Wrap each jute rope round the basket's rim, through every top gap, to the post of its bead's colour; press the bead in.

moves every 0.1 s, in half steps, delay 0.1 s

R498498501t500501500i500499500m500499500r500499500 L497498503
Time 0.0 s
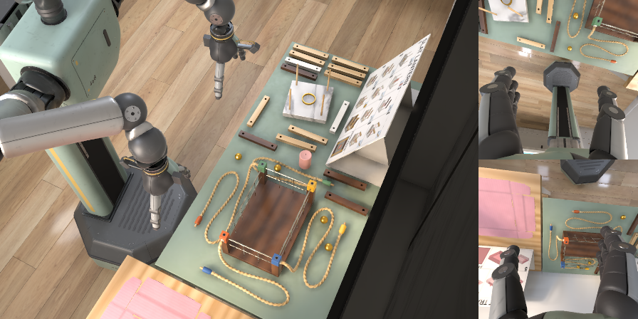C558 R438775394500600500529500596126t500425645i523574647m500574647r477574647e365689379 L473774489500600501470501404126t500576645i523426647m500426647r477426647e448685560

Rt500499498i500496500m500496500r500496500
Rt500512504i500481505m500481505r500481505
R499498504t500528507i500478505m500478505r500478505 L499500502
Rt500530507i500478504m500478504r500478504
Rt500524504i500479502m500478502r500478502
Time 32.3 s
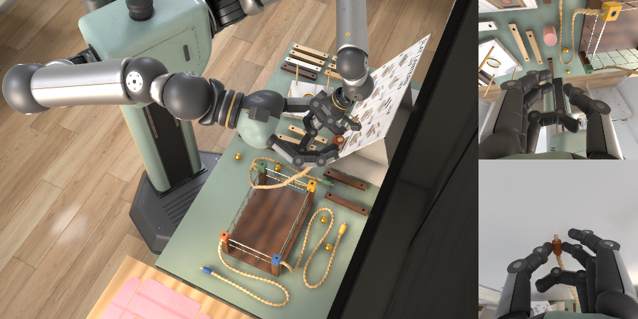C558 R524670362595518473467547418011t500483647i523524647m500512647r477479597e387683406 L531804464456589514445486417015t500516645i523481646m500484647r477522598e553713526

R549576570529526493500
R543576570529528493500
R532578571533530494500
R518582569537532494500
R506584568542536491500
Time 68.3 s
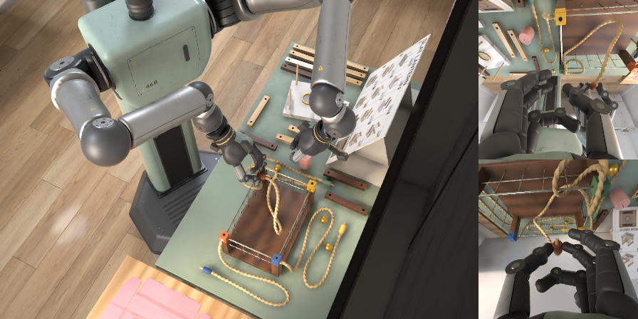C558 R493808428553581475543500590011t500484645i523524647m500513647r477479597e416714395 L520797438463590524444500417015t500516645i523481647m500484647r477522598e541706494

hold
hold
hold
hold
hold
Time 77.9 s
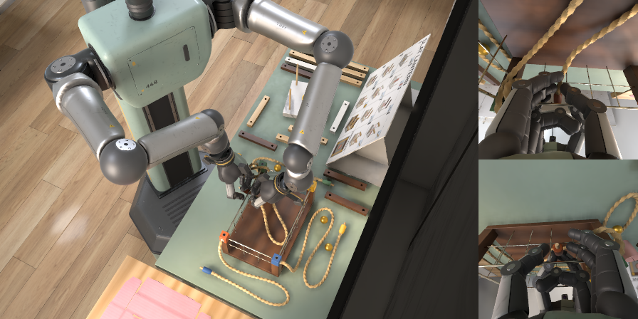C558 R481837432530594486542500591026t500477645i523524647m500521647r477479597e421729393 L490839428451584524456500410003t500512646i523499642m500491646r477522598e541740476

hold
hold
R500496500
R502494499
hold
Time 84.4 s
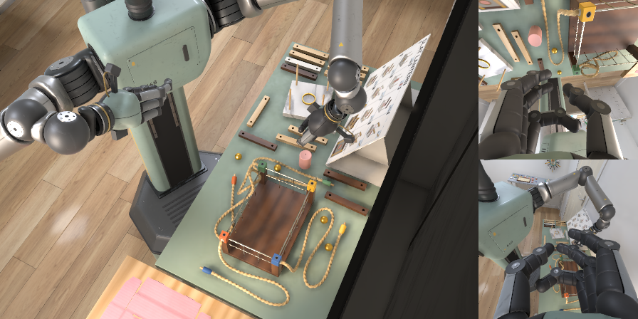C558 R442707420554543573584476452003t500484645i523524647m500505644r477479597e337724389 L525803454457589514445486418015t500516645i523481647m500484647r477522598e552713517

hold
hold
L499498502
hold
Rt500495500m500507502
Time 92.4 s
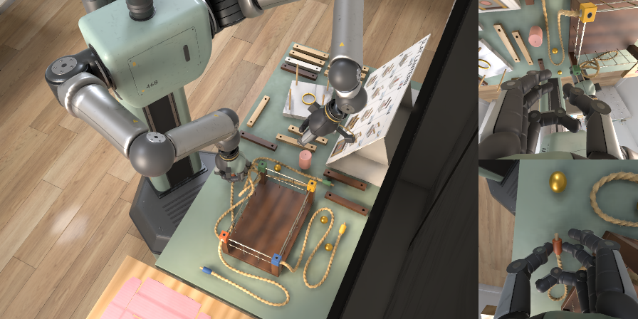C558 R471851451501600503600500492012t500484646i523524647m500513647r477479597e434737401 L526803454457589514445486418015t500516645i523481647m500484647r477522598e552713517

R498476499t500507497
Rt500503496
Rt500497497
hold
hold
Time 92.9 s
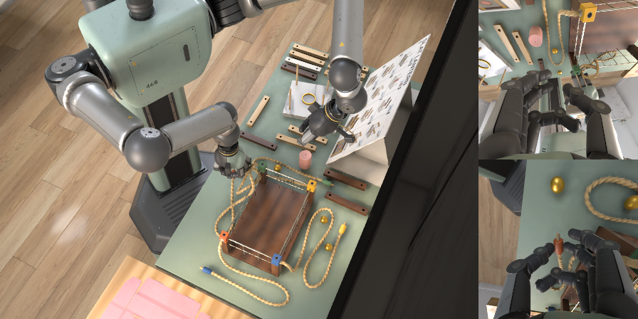C558 R472846451500600503600500492012t500485644i523524647m500515647r477479597e433732401 L526803454457589514445486418015t500516645i523481647m500484647r477522598e552713517

Rt500499501
R496500501t500501502
Rt500503502
Rt500506502
R498498501t500508500
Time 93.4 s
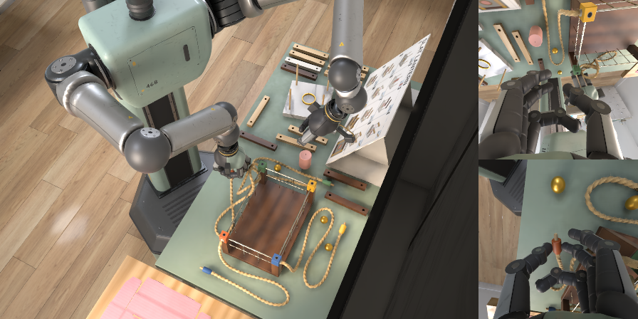C558 R471846451500600503600500492013t500482646i523524647m500512646r477479597e433732401 L526803454457589514445486418015t500516645i523481647m500484647r477522598e552713517

Rt500508498
hold
hold
R483458508496480499500
R468418512495458496500
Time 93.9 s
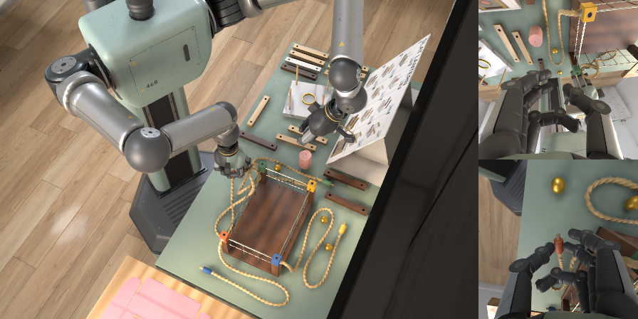C558 R470843452500600503600500497011t500486646i523524647m500515647r477479597e432729401 L526803454457589514445486418015t500516645i523481647m500484647r477522598e552713517

R462402508493446496500e470412504
R465406499493444496500e462414504
R469404485491438495500e448416500
R472404474490434497500e433420494
R477404465490432497500e421424495
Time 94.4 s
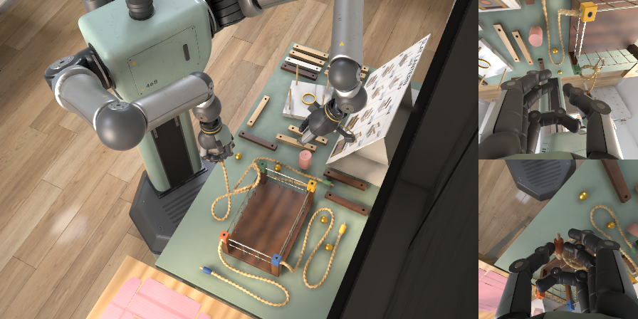C558 R463819450505600497589497545011t500486646i523524647m500515647r477479597e424710402 L526803455457589514445486418015t500516645i523481647m500484647r477522598e552713517

R477406463491430495500e411432492
R475406462491428495500e403440492
R477412463491434495500e404452494
R485444477494458498500
R494480492
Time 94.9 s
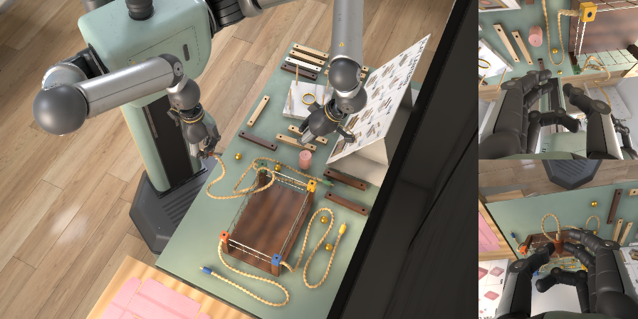C558 R457795440513599494546499589011t500486646i523524647m500515647r477479597e399692400 L525803454457589514445486418015t500516645i523481647m500484647r477522598e552713517

R500498500
R501500502500500500500
hold
hold
hold
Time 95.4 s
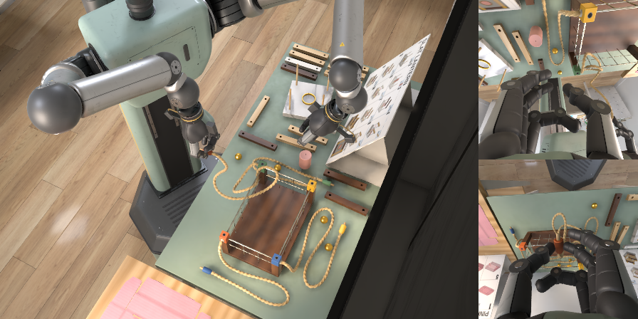C558 R457794440512599494543500590011t500486646i523524647m500515647r477479597e396691400 L526803455457589514445486418015t500516645i523481647m500484647r477522598e552713517

hold
hold
hold
hold
hold
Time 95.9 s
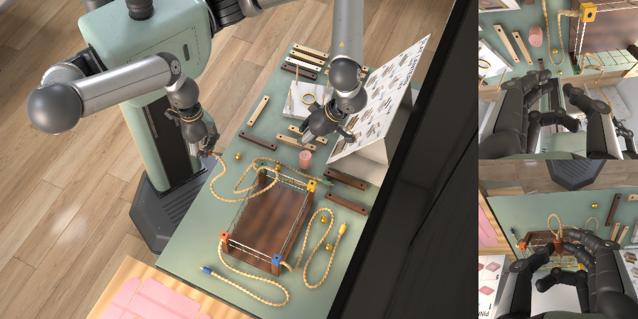C558 R457794440512599494543500590011t500486646i523524647m500515647r477479597e396691400 L526803454457589514445486418015t500516645i523481647m500484647r477522598e552713517

hold
hold
hold
hold
hold
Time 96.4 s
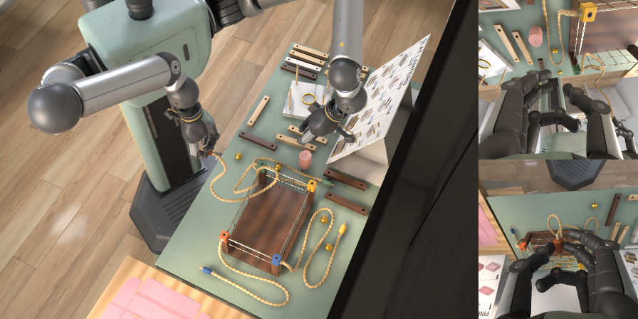C558 R457794440512599494543500590011t500486646i523524647m500515647r477479597e396691400 L526803454457589514445486418015t500516645i523481647m500484647r477522598e552713517

hold
hold
hold
hold
hold
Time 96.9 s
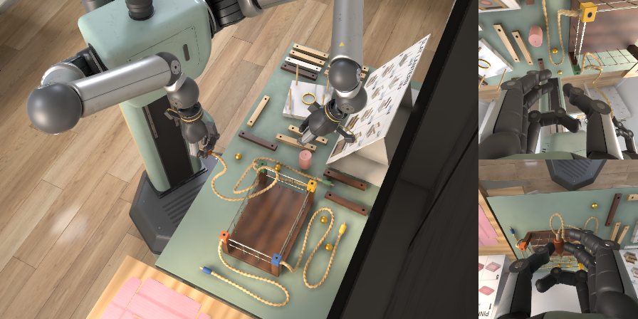C558 R457794440512599494543500590011t500486646i523524647m500515647r477479597e396691400 L526803454457589514445486418015t500516645i523481647m500484647r477522598e552713517

Re503518488
Re506530479
Re509534475
R508480486489480511500
R528452466471448529500e554446569 L498500499
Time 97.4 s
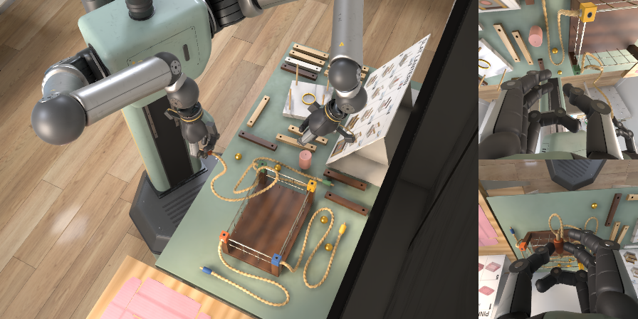C558 R457794440512599494542501591011t500486646i523524647m500515647r477479597e397696397 L526803454457589514445486418015t500516645i523481647m500484647r477522598e552713517

R543432458460428541500e571420613
R545426458457424544500e565412647 L501500504
R543428458457424544500e551416670 L499500502
R540426451457422544500e540434673 L496500499
R542430445457420544500e536464649
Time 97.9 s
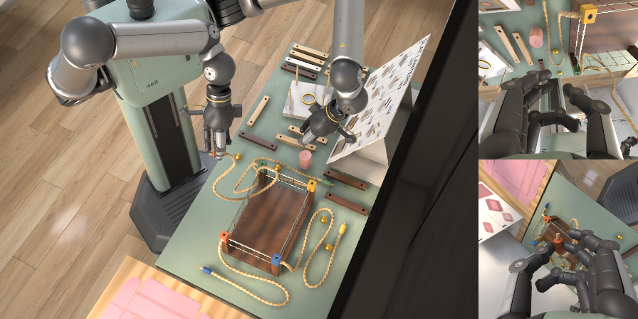C558 R470774426490588454462540584011t500486646i523524647m500515647r477479597e414674437 L526804454456589514445486418015t500516645i523481647m500484647r477522598e552713517

R549436437457420544500e533490607 L497500497
R556440426456420546500e533506561
R564444418456418548500e531516507
R571448409454416547500e520514487
R572452406454416546500
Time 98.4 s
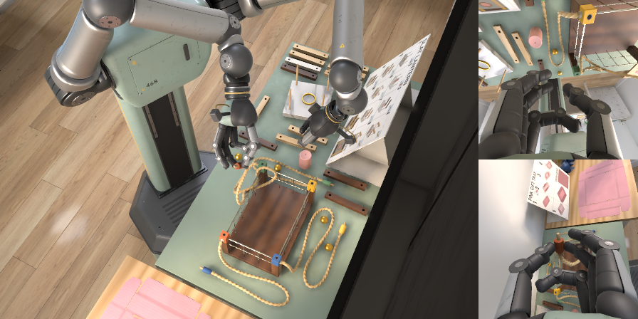C558 R487758404506560420406529515011t500486646i523524647m500515647r477479597e421674450 L526804454457589514445486418015t500516645i523481647m500484647r477522598e552713516

R566450410457424542500e487500465
R555448422466438534500e478502436
R541446434477456523500e471504426
R524442449489476511500
R514440464
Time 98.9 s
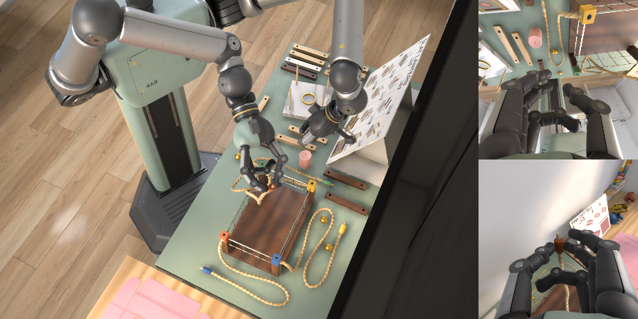C558 R501745385532544416407500464011t500486646i523524647m500515647r477479597e416674441 L526804454457589514445486418015t500516645i523481647m500484647r477522598e552713516

R509438474
R509438475
R508438471e489506472
R505446472e494508469
R500472484
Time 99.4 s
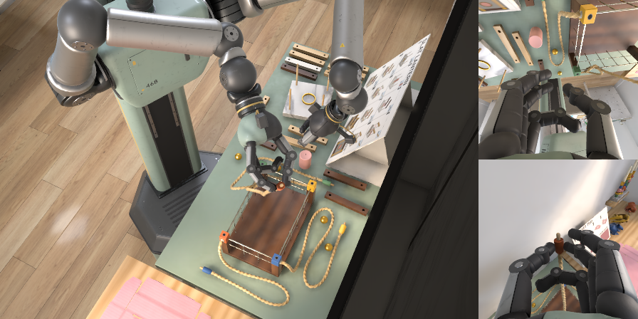C558 R505728377533544417407500463011t500486646i523524647m500515647r477479597e411673436 L526804454457589514445486418015t500516645i523481647m500484647r477522598e552714516

R497490495499500498500
R497498503
hold
L498498501
hold
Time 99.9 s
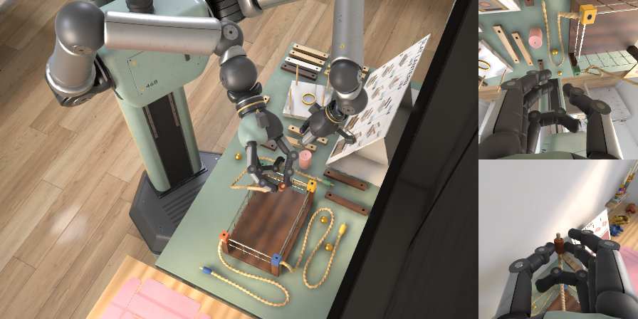C558 R505726376534543416407500463011t500486646i523524647m500515647r477479597e410673434 L526804454457589514445486418015t500516645i523481647m500484647r477522598e552713516

L496498499
L494498498
hold
hold
R499488498
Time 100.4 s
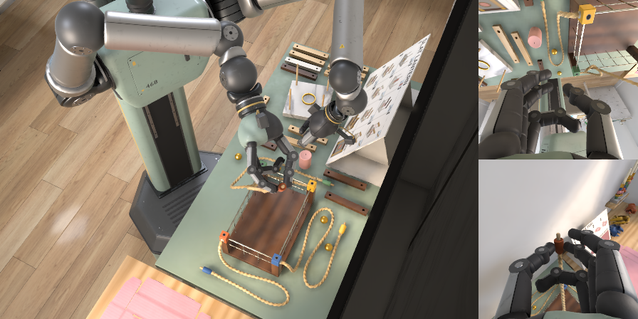C558 R505726375534543416407500463011t500486646i523524647m500515647r477479597e410673434 L526804454457589514445486418015t500516645i523481647m500484647r477522598e552713516

R500480492
R498484493
R497492497
hold
hold
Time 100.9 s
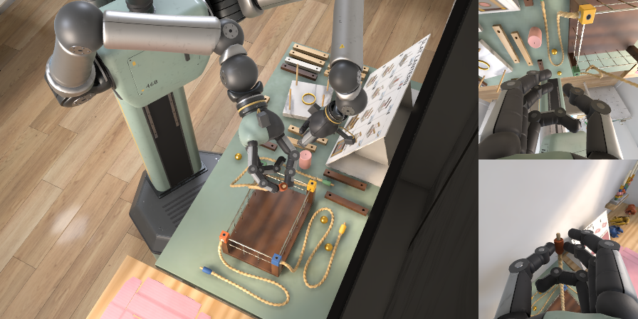C558 R506724374534543416407500463011t500486646i523524647m500515647r477479597e410673434 L526804454457589514445486418015t500516645i523481647m500484647r477522598e552713516

hold
R495540542514520485500
R492582581529540471500e563518542 L496498499
R490594589535550464500e566520553
R483584576535554462500e553520542
R475580562538556459500e538520519
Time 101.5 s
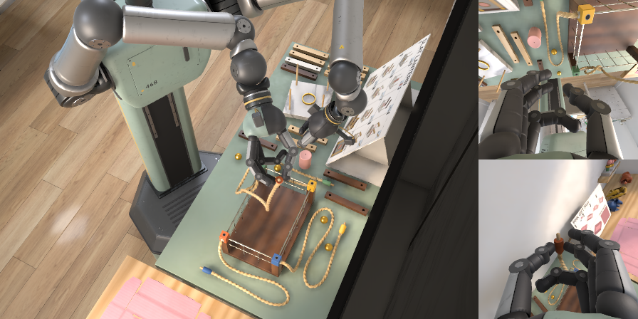C558 R504740389520554418403525493011t500486646i523524647m500515647r477479597e421676443 L526804454457589514445486418015t500516645i523481647m500484647r477522598e552714516

R469574545541558457500e522514502
R463570536543560456500e507508491
R464568534543562456500e496506470
R464568534544562454500e484504454
R464566534544560454500e473510430 L496498501
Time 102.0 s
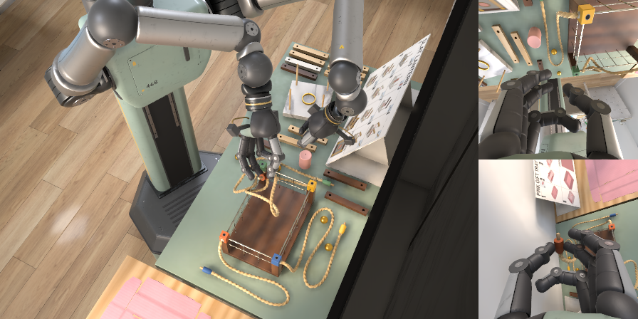C558 R497758400506575434428549550011t500486646i523524647m500515647r477479597e423678441 L526804453457589514445486418015t500516645i523481647m500484647r477522598e552714516

R464568534541560455500e469522410 L493498496
R467572530541560457500e466534397 L491494487
R474580528540558459500e466546397 L485490471503502497500
R480586528538554461500e469556402 L477488456507502496500
R484596527538552461500e474566406 L469484438510500494500
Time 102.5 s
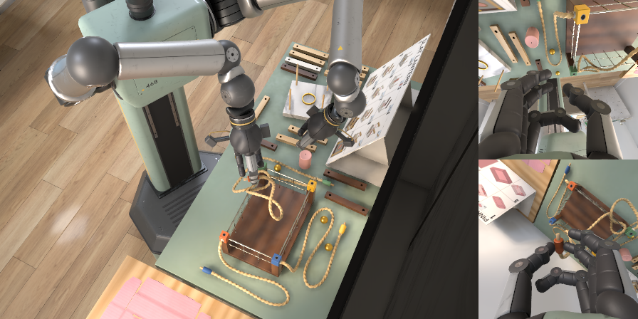C558 R489778410511592462488539591011t500486646i523524647m500515647r477479597e414684418 L524803450457589515445487418015t500516645i523481647m500484647r477522598e551713512

R491600526535550462500 L464478422510498492500
R495604526532548465500 L458476412510500492500
R497600526530544467500e487596426 L459478416510500492500
R496560515520526479500 L473486449
R496516507
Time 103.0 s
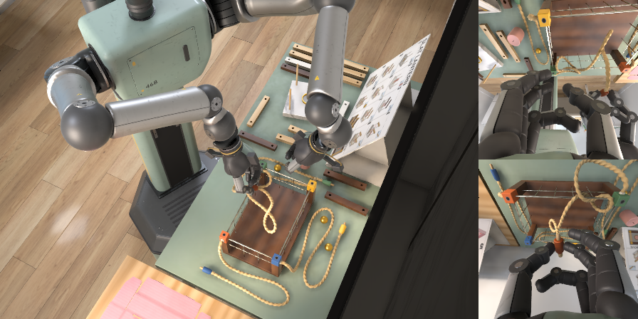C558 R488806417531593482540504591011t500486646i523524647m500515647r477479597e409705396 L515798430463590524444499417015t500516645i523481647m500484647r477522598e538708486

hold
hold
L499498502500500500500
hold
R497500495
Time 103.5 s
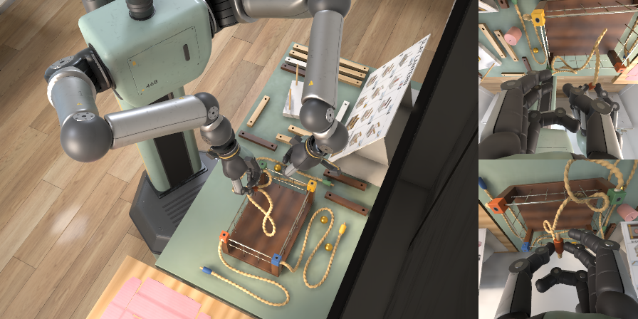C558 R488808418533593484543500590011t500486646i523524647m500515647r477479597e408708394 L514798428463590524444500417015t500516645i523481647m500484647r477522598e536708484

R497500495
hold
L499498504
hold
hold
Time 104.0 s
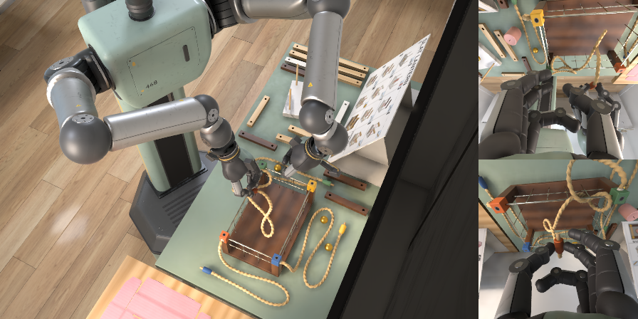C558 R488808417533593484543500590011t500486646i523524647m500515647r477479597e407708393 L514798428463590524444500417015t500516645i523481647m500484647r477522598e536708484

hold
hold
L475514462501490504500
L452530425504480507500
L440536423504480507500
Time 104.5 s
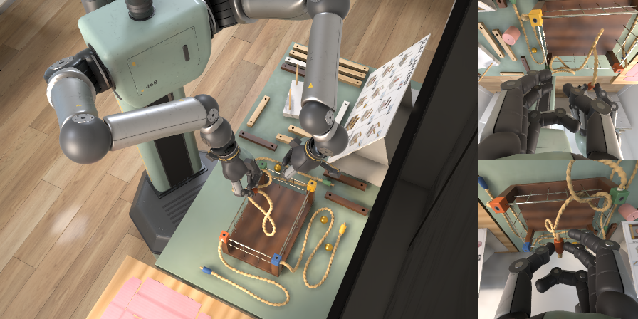C558 R488808417533593484543500590011t500486646i523524647m500515647r477479597e407708393 L513799425462589523447499415015t500516645i523480647m500484647r477522598e535710482

L437536441503486505500
L446530477501492502500
L458524503
L476512510
hold
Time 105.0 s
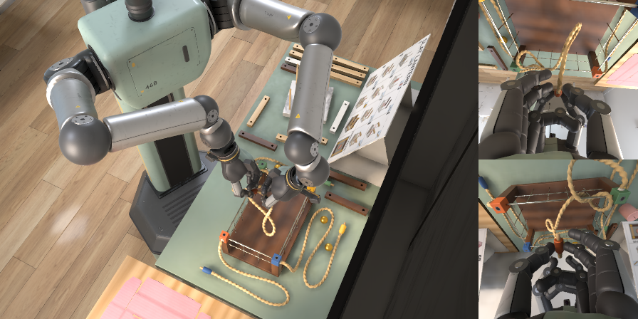C558 R487808417533593484543500590011t500486646i523524647m500515647r477479597e407708393 L498808412456587522457500410015t500516645i523480647m500484647r477522598e531720471

hold
hold
hold
hold
L498500506
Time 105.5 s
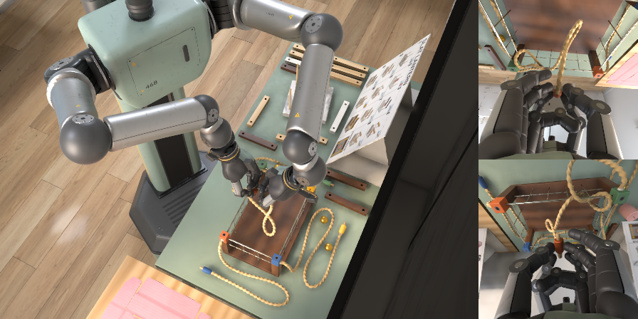C558 R488808417533593484543500590011t500486646i523524647m500515647r477479597e407708393 L497809413456587521457500410015t500516645i523480647m500484647r477522598e532721472

hold
hold
hold
Lt500493500i500516496m500512497
hold
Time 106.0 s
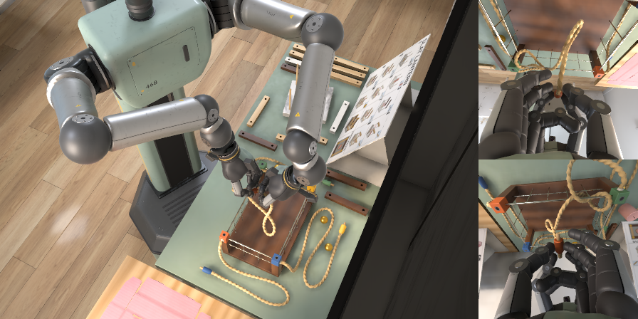C558 R488808417533593484543500590011t500486646i523524647m500515647r477479597e407708393 L497809413456587521457500410012t500515645i523483646m500486647r477522598e532721472

Lt500494500i500515496
Li500509497
hold
hold
hold
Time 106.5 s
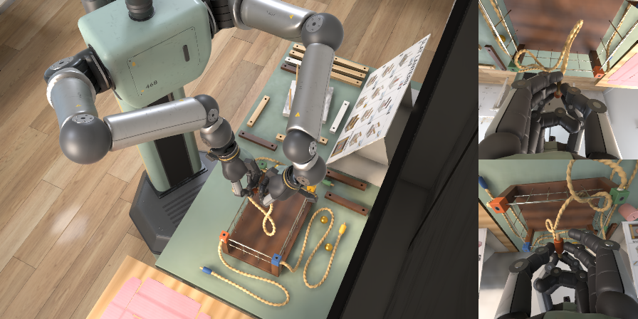C558 R488808417533593484543500590011t500486646i523524647m500515647r477479597e407708393 L497809413456587521457500410004t500512646i523499642m500491646r477522598e532721472

hold
hold
Rt500491499m500506500
Rt500494498
Rt500494498m500505499
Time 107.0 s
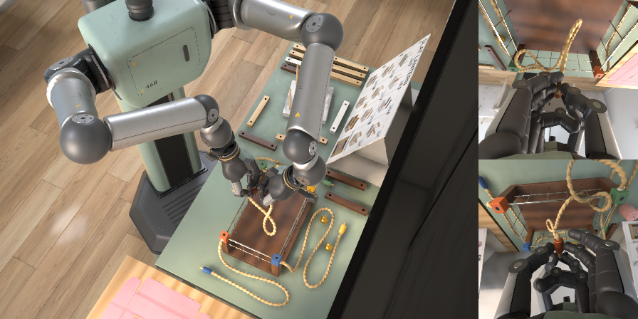C558 R488808417533593484543500590018t500482645i523524647m500519647r477479597e407708393 L497809413456587521457500410004t500512646i523499642m500491646r477522598e532721472

Rt500491499m500504500
Rt500494500m500501500
Rt500497501
hold
hold
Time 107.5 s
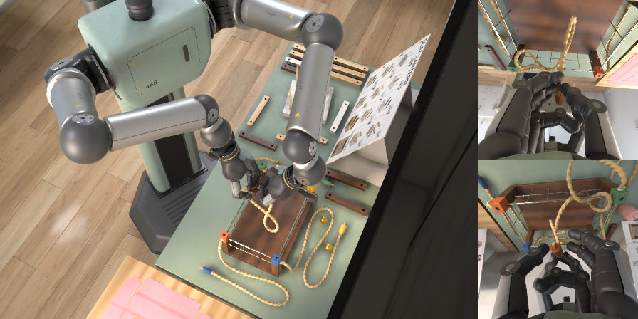C558 R488808417533593484543500590027t500476645i523524647m500521647r477479597e407708393 L497809413456587521457500410004t500512646i523499642m500491646r477522598e532721472

Rt500501500
hold
hold
hold
hold
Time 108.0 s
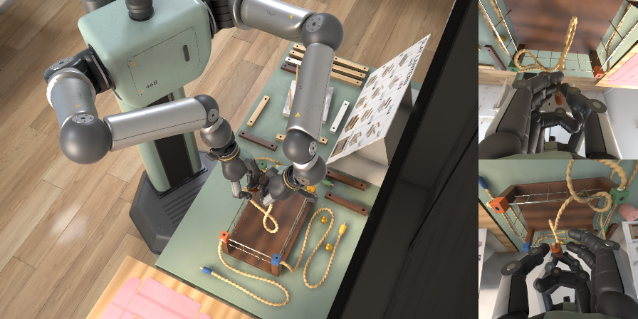C558 R488808417533593484543500590027t500477645i523524647m500521647r477479597e407708393 L497809413456587521457500410004t500512646i523499642m500491646r477522598e532721472

R498498506
hold
R499498504
hold
hold
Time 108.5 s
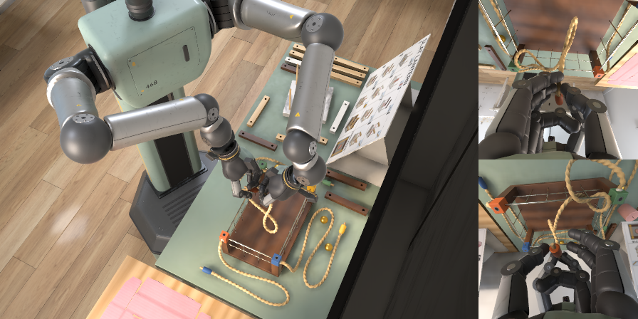C558 R488808418533593484543500590027t500477645i523524647m500521647r477479597e408708394 L497809413456587521457500410004t500512646i523499642m500491646r477522598e532721472

hold
hold
hold
R470490517 L506510500
R442488532499500502500 L516528496500502500500
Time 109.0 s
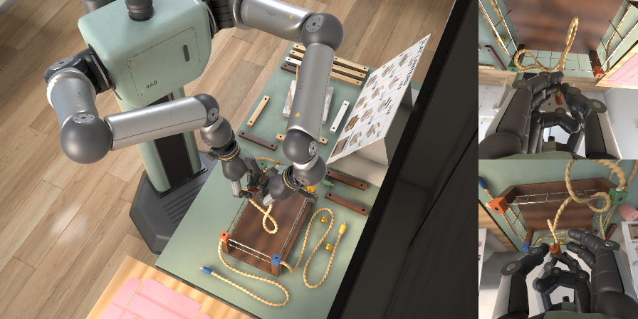C558 R487808418533593484543500590027t500477645i523524647m500521647r477479597e408708394 L497809413456587521457500410004t500512646i523499642m500491646r477522598e532721472

R425522538501500504500 L513562497500506500500
R423566539503500505500 L511590499500508500500
R440588531503500505500e519548484 L508600502500508500500
R466588520e528554487 L503590503498506499500
R487588511501500502500e532562488 L496582507498506499500
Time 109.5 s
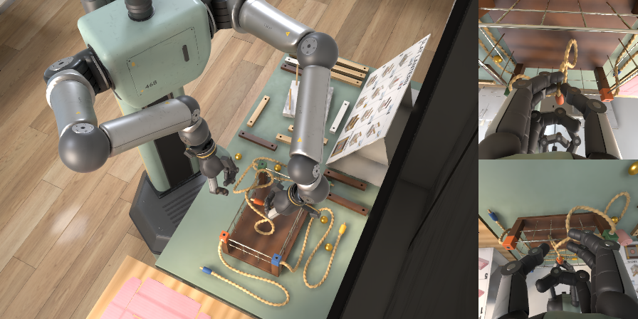C558 R469823427530594486543500590027t500477645i523524647m500521647r477479597e408715390 L501832412457587524451500413004t500512646i523499642m500491646r477522598e530734466

R499582504e528564489 L493568509498506499500
R500552500 L494542507
L497512503
R498498501
hold
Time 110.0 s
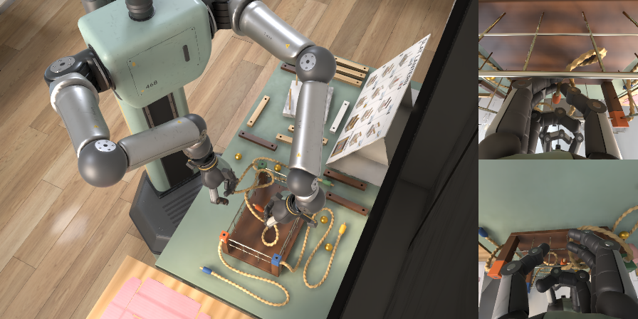C558 R469835427529595486543500590027t500477645i523524647m500521647r477479597e412724389 L500842413457587525449499414004t500512646i523499642m500491646r477522598e529739464

L499498502
hold
R502500501
hold
R499498502
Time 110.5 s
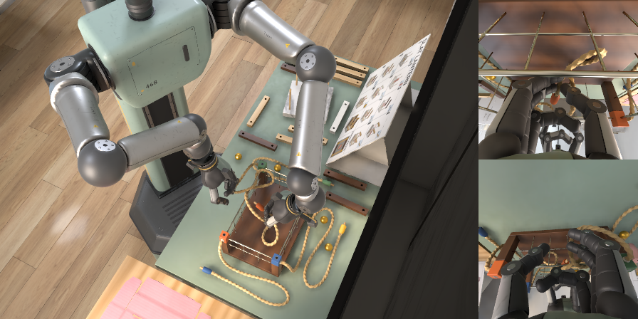C558 R470835427529595486543500590027t500477645i523524647m500521647r477479597e412724389 L500842413457587525449499414004t500512646i523499642m500491646r477522598e529740464

hold
hold
hold
R496508478521502491500e425516465 L496498501500496500500
R494518455543504481500e344546434 L494498498500490500500
R490522439553506475500 L491498495500488500500
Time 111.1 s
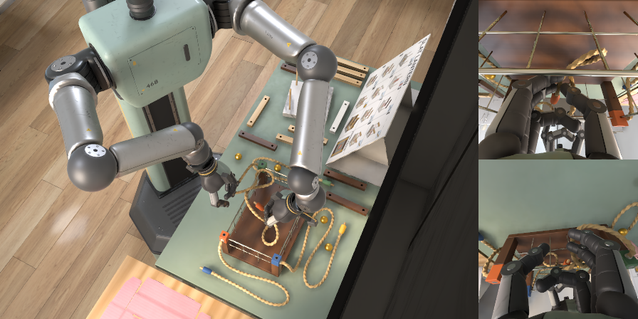C558 R470836424533594495544489589027t500477645i523524647m500521647r477479597e406725386 L500841413457587524451499413004t500512646i523499642m500491646r477522598e529740464

R490526437555506474500 L489496495500486500500
R501518465543504479500 L490496497500486500500
R513506512520500489500 L494496500500486500500
R525498544 L497496503500486500500
R529498554498500501500e546500500 L495498503500486500500
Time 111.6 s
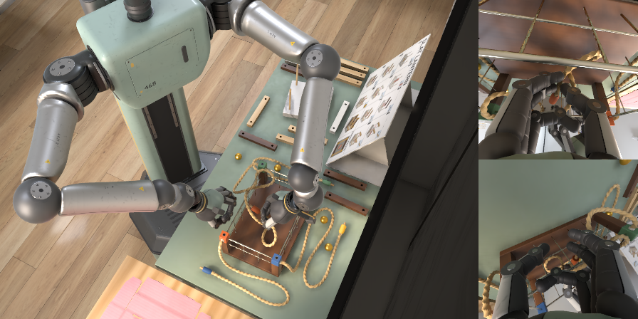C558 R471841418548584525542453578027t500477645i523524647m500521647r477479597e374740377 L498841411454587518462500407004t500512646i523499642m500491646r477522598e533741468

R519494538486502506500e564478507 L479498507499490502500
R503486518467500516500e587450516 L460498518501496502500
R499478504455500521500e607434527 L449494527503500505500
R499474502452500522500e625428545 L448488529502500507500
R504482499459500520500 L460490524
